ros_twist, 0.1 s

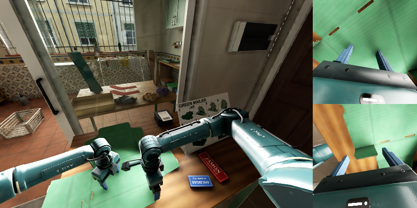R 342 -106 80, 1 -1 -100, 100 0 1, 98. L 459 55 15, 0 0 -100, 71 -70 0, 70. Base. Camera 112 -34 583, 81 -32 -50, -37 -93 0

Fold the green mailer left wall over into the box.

right_twist: {linear: {x: 0.000, y: -0.001, z: -0.114}, angular: {x: -0.02, y: 0.01, z: 0.00}}
right_gripper: {position: 0.068}
left_twist: {linear: {x: 0.000, y: 0.000, z: 0.000}, angular: {x: 0.00, y: 0.00, z: 0.00}}
left_gripper: {position: 0.070}
cmd_vel: {linear: {x: 0.000, y: 0.000}, angular: {z: 0.00}}
